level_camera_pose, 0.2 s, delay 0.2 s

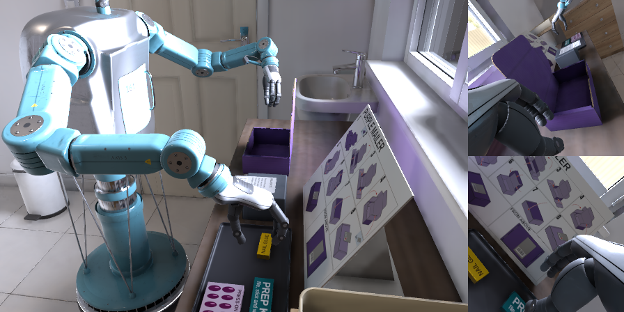R 29 460 550, 10 99 -5, 99 -11 -5, 49, tips 15 15 125, 21 79 126, 4 79 126. L 116 449 1296, -11 97 -22, -32 17 93, 30, tips 15 -24 125, 21 -69 126, 4 -70 126. Base. Camera 586, -2 46 89, 100 4 0
R507615388510599495599489495049t500500500i500500500m500500500 L529612574489597478468517593030t500500500i500500500m500500500 B500500500

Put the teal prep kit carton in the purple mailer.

R507623373500600499598500483050t501499500 Li500501500
